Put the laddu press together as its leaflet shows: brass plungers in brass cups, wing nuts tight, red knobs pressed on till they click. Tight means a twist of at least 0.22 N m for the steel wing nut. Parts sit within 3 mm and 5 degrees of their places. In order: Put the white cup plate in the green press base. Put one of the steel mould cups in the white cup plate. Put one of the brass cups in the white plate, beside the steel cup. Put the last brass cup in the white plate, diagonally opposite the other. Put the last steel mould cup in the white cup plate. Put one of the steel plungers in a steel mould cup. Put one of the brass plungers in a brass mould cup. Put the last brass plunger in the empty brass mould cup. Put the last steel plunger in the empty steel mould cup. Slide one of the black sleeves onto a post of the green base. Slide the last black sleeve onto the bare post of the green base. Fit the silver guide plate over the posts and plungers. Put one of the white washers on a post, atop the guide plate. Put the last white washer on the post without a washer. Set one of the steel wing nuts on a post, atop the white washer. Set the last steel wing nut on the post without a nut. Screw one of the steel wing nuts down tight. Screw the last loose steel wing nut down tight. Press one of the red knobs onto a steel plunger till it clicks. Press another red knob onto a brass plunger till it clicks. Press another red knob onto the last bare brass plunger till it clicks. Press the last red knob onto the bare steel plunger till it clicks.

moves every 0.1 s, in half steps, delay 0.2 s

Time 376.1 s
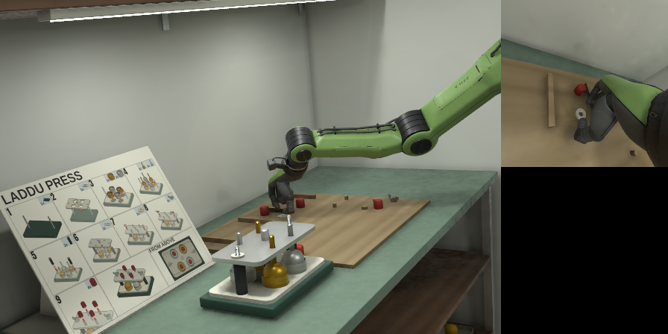C512 R507628690499600502460498591020t517522606i517572608m506543574r490540566e592581675

R500506500
R500504500
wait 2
Rt501505500i501495500
hold
R500502500i500495500
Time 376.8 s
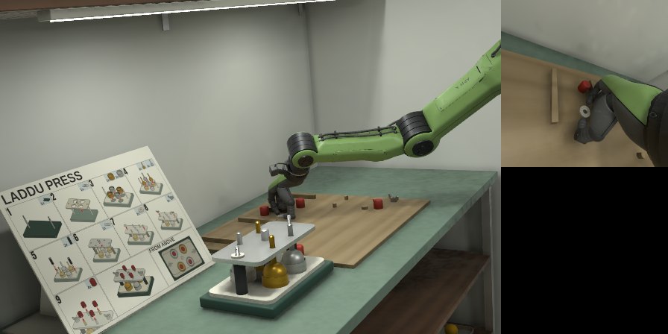C512 R506631690499600502457498590020t517522606i517571607m506543574r490540566e592582675

Ri500496501
Ri500496501
R500500500t500502500i501495500
Rt500503500i501495500
Ri500499500
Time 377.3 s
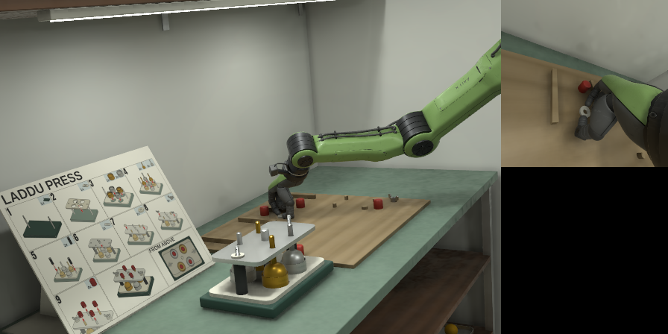C512 R506631690499600502457498590011t518527606i518565608m506543574r490540566e592582675

Rt500502499i500498499m500500499r500500499
Rt500503498i500496498m500500497r500500497
hold
Rm500500497r500500497
Rt500503498m500500497r500500497
